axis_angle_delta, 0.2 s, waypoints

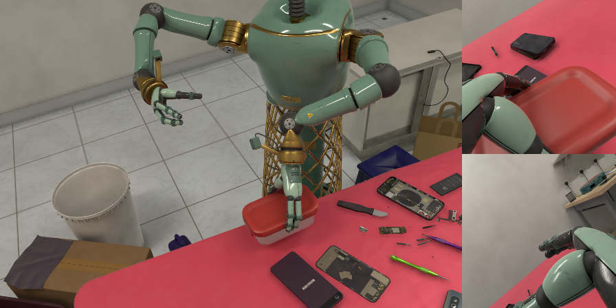R 456 -144 1010, 1 100 -4, 100 -1 8, 81, tips 13 -10 103, 18 89 104, 3 90 105. L 501 72 784, 18 -30 -94, -76 -65 6, 81, tips 14 15 101, 18 -96 100, 3 -88 105. Camera 1122 276 1524, -68 -34 -65, -36 93 -10

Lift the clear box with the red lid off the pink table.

right position: -0.1 0.0 0.0; rotation: -0.75 -0.63 -0.21 0.1
left position: 0.3 0.7 2.4; rotation: -0.10 0.01 -0.99 6.3; gripper: 7.9; thumb: -0.2 -0.8 0.2; index: -0.1 0.9 0.4; middle: 0.1 1.0 0.1
